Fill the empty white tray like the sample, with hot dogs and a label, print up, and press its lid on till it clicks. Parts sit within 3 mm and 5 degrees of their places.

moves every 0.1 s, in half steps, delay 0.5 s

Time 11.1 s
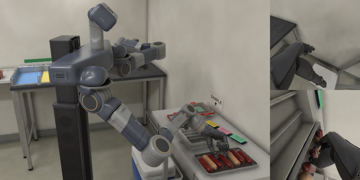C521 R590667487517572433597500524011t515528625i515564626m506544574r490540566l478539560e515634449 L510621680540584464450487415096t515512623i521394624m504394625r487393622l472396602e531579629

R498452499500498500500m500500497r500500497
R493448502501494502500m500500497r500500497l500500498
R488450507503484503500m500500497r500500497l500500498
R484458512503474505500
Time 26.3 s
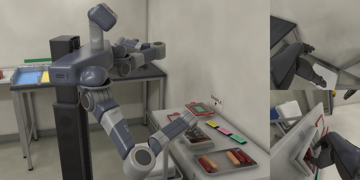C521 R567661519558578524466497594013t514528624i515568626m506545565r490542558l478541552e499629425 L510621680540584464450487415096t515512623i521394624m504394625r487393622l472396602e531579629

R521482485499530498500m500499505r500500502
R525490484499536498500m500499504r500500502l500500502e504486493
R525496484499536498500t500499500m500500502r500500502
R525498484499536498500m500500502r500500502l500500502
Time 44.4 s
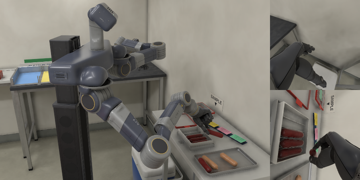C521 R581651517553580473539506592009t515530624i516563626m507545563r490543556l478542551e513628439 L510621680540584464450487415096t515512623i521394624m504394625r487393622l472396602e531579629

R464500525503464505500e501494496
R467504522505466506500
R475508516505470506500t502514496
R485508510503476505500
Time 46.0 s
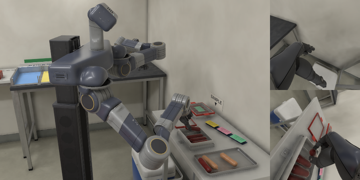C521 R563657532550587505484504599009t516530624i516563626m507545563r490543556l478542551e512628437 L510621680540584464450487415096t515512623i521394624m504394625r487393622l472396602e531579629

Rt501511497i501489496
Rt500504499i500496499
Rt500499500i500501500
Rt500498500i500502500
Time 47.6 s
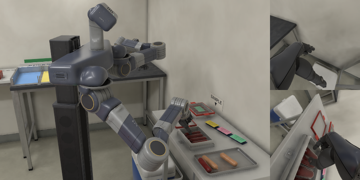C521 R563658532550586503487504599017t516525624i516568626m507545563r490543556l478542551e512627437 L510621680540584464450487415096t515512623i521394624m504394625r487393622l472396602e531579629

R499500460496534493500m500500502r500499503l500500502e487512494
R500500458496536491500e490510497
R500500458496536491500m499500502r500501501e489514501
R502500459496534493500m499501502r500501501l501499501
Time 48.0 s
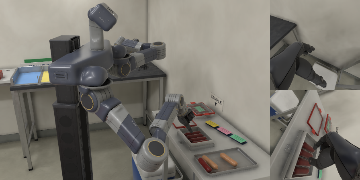C521 R563654525553584492505507600015t516526624i515568625m507543570r490541561l478541556e509628434 L510621680540584464450487415096t515512623i521394624m504394625r487393622l472396602e531579629

R502500459496534493500r500501501
R502500459496534493500r500500501
R502498459496534493500
R502500459496536493500
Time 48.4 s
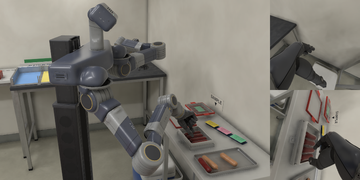C521 R564655516554581475532508594015t515526624i515568625m507543572r490539564l478540559e506631433 L510621680540584464450487415096t515512623i521394624m504394625r487393622l472396602e531580629

R502500459494536492500
R502500459494534492500
R502500459496534493500
R502500457496534493500e506500508
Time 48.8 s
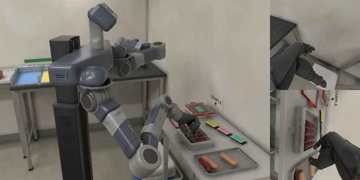C521 R564654506550577459556508583015t515526624i515569625m506543574r490540566l479539560e504634434 L510621680540584464450487415096t515512623i521394624m504394625r487393622l472396602e531579629

R502500457496534493500
R504506457496534493500
R504512457496534493500
R502518463495528494500
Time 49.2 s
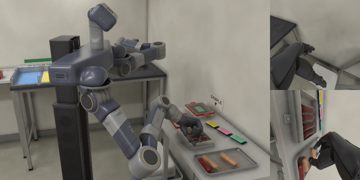C521 R565654497541572444576506564015t515526624i515569625m506544574r490540566l479539560e504637437 L510621680540584464450487415096t515512623i521394624m504394625r487393622l472396602e531579629

R501520469497522495500
R499512481499512498500
R498504493
hold
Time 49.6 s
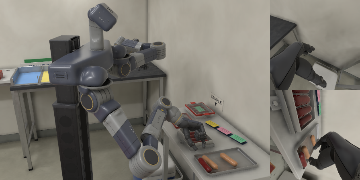C521 R566655486527569432592502539015t515526624i515569625m506544574r490540566l479539560e504639439 L510621680540584464450487415096t515512623i521394624m504394625r487393622l472396602e531579629

hold
R495510494501498498500t500503500i500497500
R493520490501494498500t500504500i500496500
R494520492
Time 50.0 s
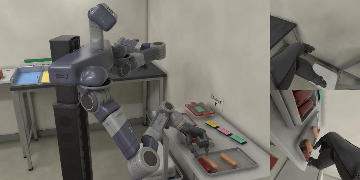C521 R566659480519567428597501526015t515526624i515569625m506544574r490540566l479539560e503640440 L510621680540584464450487415096t515512623i521394624m504394625r487393622l472396602e531579629

R497516497t500503499i500497499m500500499l500500499
R498510499t500500501i500499500m501500500
Rt500503499i501496499r500500499
Rt500505499i501494499m500500498r500501498l500501498
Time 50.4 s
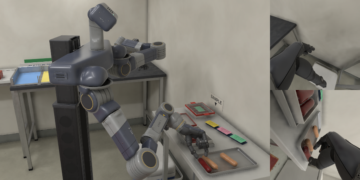C521 R566660480520566428596500527013t515527624i515567625m506544574r490540566l479539560e502640439 L510621680540584464450487415096t515512623i521394624m504394625r487393622l472396602e531579629

Rm500500497r500500497
R497500497t500503499r500500498l501500498
R501500498t500501500i500498500
R506502500t500496501i500502500m500500501r500500501l500500501
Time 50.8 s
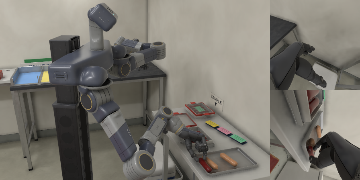C521 R565663479521567428596500528009t515530624i515564625m507543574r490540566l479539559e499642438 L510621680540584464450487415096t515512623i521394624m504394625r487393622l472396602e531579629

R512502503t499492502i499506501m499500502r500500502l500500502e513492504
R514502502t499492501i499506501r500500502
R510502501i500506501m500500502r500500502l500500501
Rl500500501
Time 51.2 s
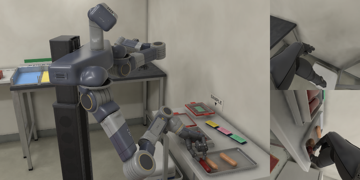C521 R566663479521567429596500528002t516535623i516561624m507543571r490540563l479539557e499642438 L510621680540584464450487415096t515512623i521394624m504394625r487393622l472396602e531579629

R502502501i500503500m500500501
R506504502t501499500
R506506500i499502500
R502508499i499500500
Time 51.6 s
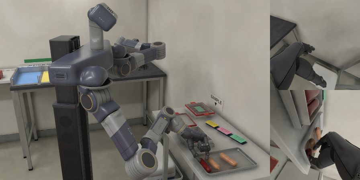C521 R568664480521566428596500528012t515527624i515566625m506544573r490540565l479539559e501641438 L510621680540584464450487415096t515512623i521394624m504394625r487393622l472396602e531579629

R499510498i500499500
R496510499i500498500
R497508497t502499501i500499500
Rt504498501
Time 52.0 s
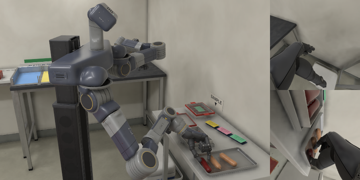C521 R570665480521567428596500529016t514525624i515569625m506544574r490540566l479539560e502641439 L510621680540584464450487415096t515512623i521394624m504394625r487393622l472396602e531579629

hold
R497504497t505496501
Rt505497501
Rt503502501i500495500
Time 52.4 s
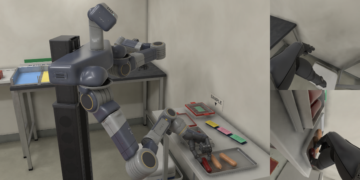C521 R570666481521566428596500529013t512527623i515568625m506544574r490540566l479539560e501641439 L510621680540584464450487415096t515512623i521394624m504394625r487393622l472396602e531579629

Rt503503501
Rt503498501i500497500
R496502499500500500500t502504499i501495499m500500499r500500499
Rt503509497i502490497m500500497r500500497l500500497
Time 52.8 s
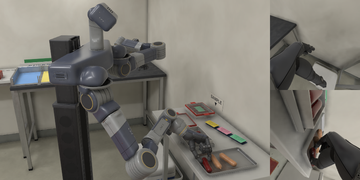C521 R570666481521566428596500529012t512528624i515568625m506543574r490540566l479539560e501641439 L510621680540584464450487415096t515512623i521394624m504394625r487393622l472396602e531579629

Rt503513496i502486495l501500497
R497490497i502487496m500500497r500500497
R498470499t502514496i502487496m500500497r500500497l501501498
R498452501500498500500t501512497i501490497m500500497r500500497l501500498
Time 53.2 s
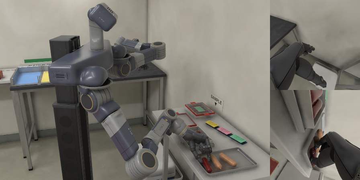C521 R570667480521566428596500529010t513530624i515566626m506543574r490540566l479539560e501641439 L510621680540584464450487415096t515512623i521394624m504394625r487393622l472396602e531579629

R496444505502494501500t501507498i501494499m500500497r500500497l500500498
R493446517501486502500t501506499i501495499m500500497r500500497l500500498
R491456531503476505500m500500497r500501498e519478493
R488472540504468507500t500506499m500501498l500501499
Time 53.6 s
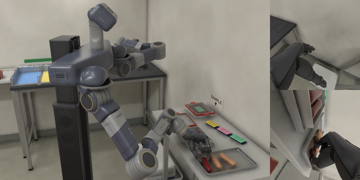C521 R570665480521566428596500529008t514530624i516564625m506544571r490540563l479539557e501641439 L510621680540584464450487415096t515512623i521394624m504394625r487393622l472396602e531579629

R487486544504464507500r499502499l500501499
R490494543506464508500
R490498543506464508500
R489498545504464507500t500507498
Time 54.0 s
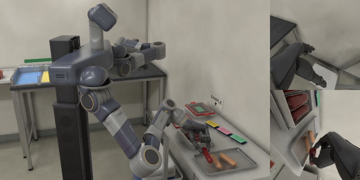C521 R569654484526568431593501536009t514530624i516565625m506544567r490540559l479540554e505638439 L510621680540584464450487415096t515512623i521394624m504394625r487393622l472396602e531579629

R489500545504464507500
R488500542506464508500
R488498542506464508500e501488490
R490498543506464508500t501507498
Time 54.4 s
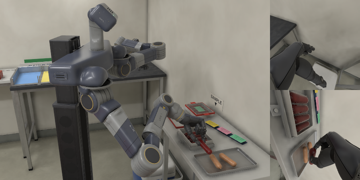C521 R567651495540572444577506563010t513530624i516565625m506545565r490542558l478541553e505635437 L510621680540584464450487415096t515512623i521394624m504394625r487393622l472396602e531579629

R490498543505464510500
R490498543505464510500t501508498i500492498m500500499r500501499
R492498543506464508500t501506499i500494499
R492498543506464508500
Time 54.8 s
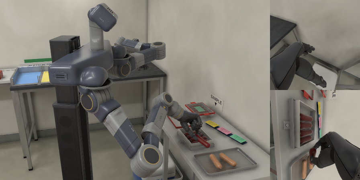C521 R566652505548576457560507580009t513530624i516565625m506545565r490542558l478541553e505635436 L510621680540584464450487415096t515512623i521394624m504394625r487393622l472396602e531580629

R490498543506464508500
R490500543506464508500m500500501
R492498543504464507500r500500501
R492498543504464507500
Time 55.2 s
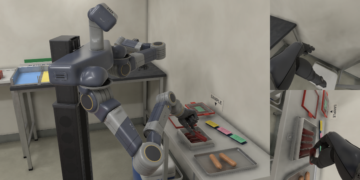C521 R564652515552581474535508593009t513530624i515565625m506545565r490542557l478541553e507632434 L510621680540584464450487415096t515512623i521394624m504394625r487393622l472396602e531579629

R492498543506464508500t501507498
R493498540506466508500e520486516
R494498536505470506500t501508498i501493498r500500499
R495498524503480503500t501506498i501494498m500500499
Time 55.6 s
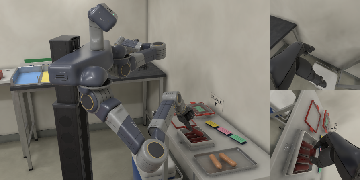C521 R562652526552585492507505600010t513530624i515565625m507545565r490543557l478541552e510629435 L510621680540584464450487415096t515512623i521394624m504394625r487393622l472396602e531579629

R495500509
R496500501502498501500m499500500
Ri501495499m500500501
hold
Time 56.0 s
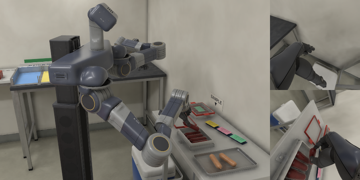C521 R561652536547588508481502598009t513530624i515565626m507545565r490542558l478541552e514626439 L510621680540584464450487415096t515512623i521394624m504394625r487393622l472396602e531579629

R501502496502494499500
R506510495509482496500
R506520495514478496500
R503528497511480497500
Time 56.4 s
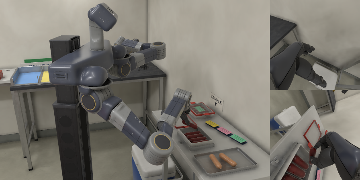C521 R560652539545588512474500597009t513530624i515564625m506545564r490542557l478541552e516626441 L510621680540584464450487415096t515512623i521394624m504394625r487393622l472396602e531579629

R501528496507488498500
R499524498
R498514499
R498506499
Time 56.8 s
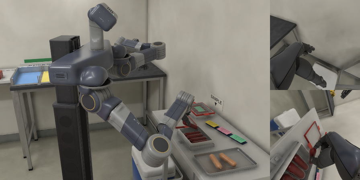C521 R561653539545587520466496594009t513530624i516565625m507545565r490542557l478541552e514628441 L510621680540584464450487415096t515512623i521394624m504394625r487393622l472396602e531579629

hold
hold
Rt500506499
Rt500503499i500497499
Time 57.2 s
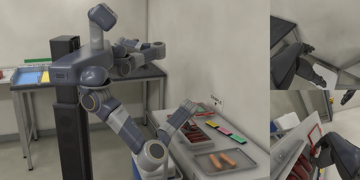C521 R562659539544585527459492591009t513530624i516565625m507545565r490542557l478541552e510633441 L510621680540584464450487415096t515512623i521394624m504394625r487393622l472396602e531579629

Rt500499500i500501500
Rt500498500i500502500
Rt500498500i500502500
hold
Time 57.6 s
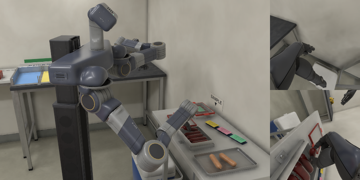C521 R562660539544585527459492591009t513530624i516565625m507545565r490542557l478541552e510633441 L510621680540584464450487415096t515512623i521394624m504394625r487393622l472396602e531579629

Rt501498500m500499503r500500502l500500502
R497486497t502498500i500501500m500499505r500500504l500500503
R496468499m500500506r500500504l500499503e512482495
R492458498m500500502r500500503l500500503e512478493
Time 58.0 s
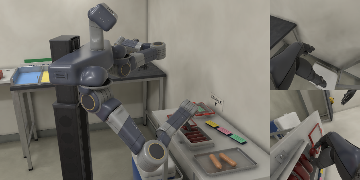C521 R562660539544586527459492591012t513528624i516567625m507545565r490542557l478541552e510633441 L510621680540584464450487415096t515512623i521394624m504394625r487393622l472396602e531579629

R487460496m500500502r500498504l500500502e509482492
R488474497i499500500m500500502l500500502
R492488498r500499503
Rm500500502
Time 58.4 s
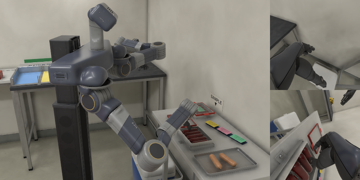C521 R562656539544585527459492591015t514526624i516568625m507544570r490542561l478541555e511632440 L510621680540584464450487415096t515512623i521394624m504394625r487393622l472396602e531579629

R499500498r500500501l501500501
hold
Rt500498501i500502501l500499501
Rt500489502i499512502l500499501
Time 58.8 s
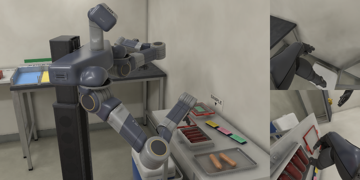C521 R560651539544585527459492591015t515526624i515569625m507544572r490540565l478540558e512629439 L510621680540584464450487415096t515512623i521394624m504394625r487393622l472396602e531579629

Rt500477502i500525501m499500501
Rt500469499i500530498
Rt501473497i501523496
hold
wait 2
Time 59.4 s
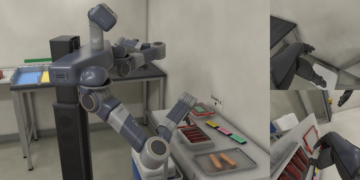C521 R560651539544586527459492591021t514522625i515573627m507543573r490540566l478539559e512629439 L510621680540584464450487415096t515512623i521394624m504394625r487393622l472396602e531579629

R501498498t500501500i500499500
R514496494501510504500t500509501i500491500
R530494490504522509500t500515501i500489500
R541494489503530511500t500514498i500492498
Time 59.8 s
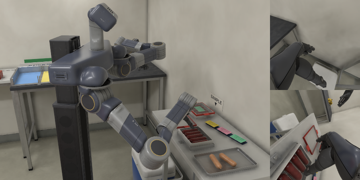C521 R560651539544586527459492591068t515489624i515602625m506543574r490540566l478539559e512629439 L510621680540584464450487415096t515512623i521394624m504394625r487393622l472396602e531579629

R543494488503532511500t500512492i500490487
R545492488503532511500t500513484i501488482
R546492486502532513500t500510486i501491486e515482504
R546492486502532513500t500504492e515482506
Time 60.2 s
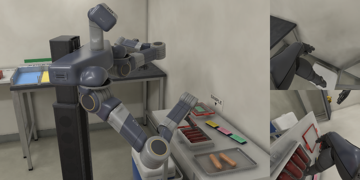C521 R564650537543587524467490594056t516497624i515592626m506543574r490540566l478539559e513629440 L510621680540584464450487415096t515512623i521394624m504394625r487393622l472396602e531579629

R545494488503532511500t500501499i500500501e514484508
R545496488503532511500t500504498i500497498m501500498r500500498l501500499
R546498486502532513500t500501500i500498499m501500500r500500499l501500500
R548498485502532513500t500504499i501496498m500500499r500500499l500500499
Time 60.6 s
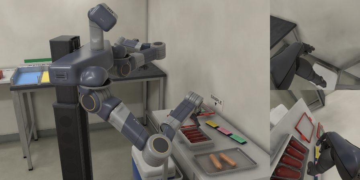C521 R574649535539591516492486599031t516514610i516578609m506543574r490540566l478539559e516626441 L510621680540584464450487415096t515512623i521394624m504394625r487393622l472396602e531580629

R548502485503532511500t500499499i500502500m500500501r500500501l500500501
R548504485503532511500
R548508485503532511500
R550512485503532511500e519482522
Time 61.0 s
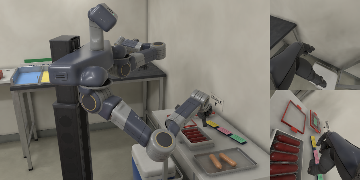C521 R583649532534594509515485598027t516517607i516576607m506543573r490540565l479539559e518624442 L510621680540584464450487415096t515512623i521394624m504394625r487393622l472396602e531579629

R552516486503532511500
R553520482502532513500
R555522483502532513500
R555524483503532511500
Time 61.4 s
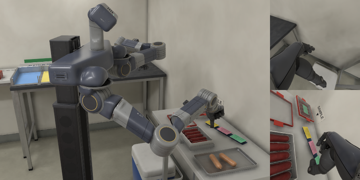C521 R594650529525597504540486591028t516517607i516577607m506543574r490540566l479539560e521621446 L510621680540584464450487415096t515512623i521394624m504394625r487393622l472396602e531579629

R555524483503532511500
R556526481501532511500
R555524483501532511500
R546520486502528509500
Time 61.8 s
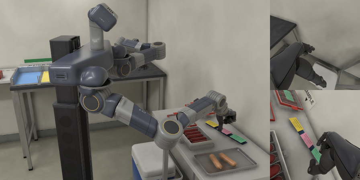C521 R606654526515599501562490578028t516517607i516577607m506543574r490540566l479539560e525618452 L510621680540584464450487415096t515512623i521394624m504394625r487393622l472396602e531579629

R534514489502520507500
R517508492501510502500
R503500497500504500500
hold
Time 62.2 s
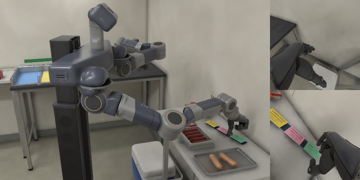C521 R619660522505600500580496560028t516517607i516577607m506543574r490540566l479539560e529614463 L510621680540584464450487415096t515512623i521394624m504394625r487393622l472396602e531579629

R496498499
hold
hold
hold
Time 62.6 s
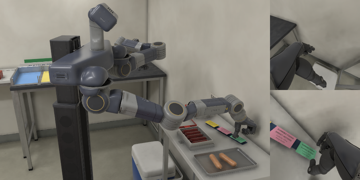C521 R625663521500600501587499549028t516517607i516577607m506543574r490540566l479539560e532610474 L510621680540584464450487415096t515512623i521394624m504394625r487393622l472396602e531579629

R494498498
hold
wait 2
R496512499
R496524499
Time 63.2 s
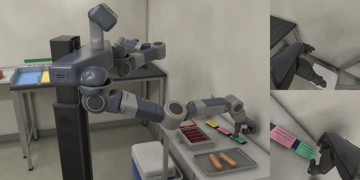C521 R625663521501600500587499549028t516517607i516577607m506543574r490540566l479539560e532610474 L510621680540584464450487415096t515512623i521394624m504394625r487393622l472396602e531579629

R496524499
R498518499
R496514499
R497510497
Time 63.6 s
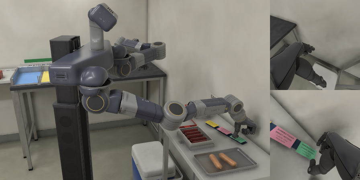C521 R625664521501600500587499549028t516517607i516577607m506543574r490540566l479539560e532611474 L510621680540584464450487415096t515512623i521394624m504394625r487393622l472396602e531579629

R497506497
hold
hold
hold
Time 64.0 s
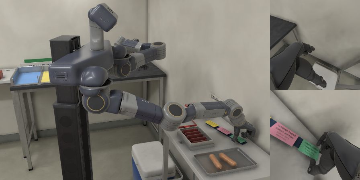C521 R625669521501600500587499549028t516517607i516577607m506543574r490540566l479539560e531612476 L510621680540584464450487415096t515512623i521394624m504394625r487393622l472396602e531579629

hold
Rt500504500i500496501
Rt500505500
Rt501505500i501495500
Ri500499500
Rt500498500i500499500
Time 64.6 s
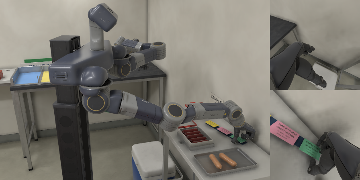C521 R625670521501600500587499549028t516517607i516577607m506543574r490540566l479539560e531613476 L510621680540584464450487415096t515512623i521394624m504394625r487393622l472396602e531579629

Ri500498499m500500499r500500499l500500499
Rt499499499m500500497r500500498l500500498
Rr500500497l500500497
Rt500501500m500500498
